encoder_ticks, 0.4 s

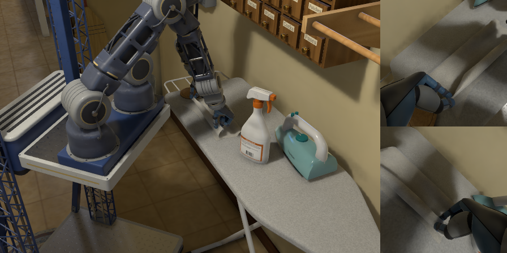R joints -54 42 -5 119 128 7 -115, 486 244 915, -27 -8 -96, 72 64 -26, 0, tips 13 32 103, 14 45 104, 6 37 56, -8 35 50. L joints 64 37 -13 138 80 23 -103, 331 405 917, -17 -50 -85, -65 -59 48, 0, tips 12 -27 105, 15 -38 104, 5 -38 53, -9 -36 47. Torso joints 628. Camera 889 -1002 1825, -31 76 -57, 93 37 -2
1432,2526,1987,3404,3508,2128,738,0,13,32,103,14,45,104,6,37,56,-8,35,50,2775,2465,1899,3615,2958,2315,877,0,12,-27,105,15,-38,104,5,-38,53,-9,-36,47,628

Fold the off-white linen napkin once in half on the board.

1415,2535,1961,3416,3513,2156,727,0,13,34,103,13,45,104,6,37,56,-8,35,49,2798,2470,1915,3643,3030,2302,795,0,13,-40,101,17,-28,99,5,-37,53,-9,-36,47,628
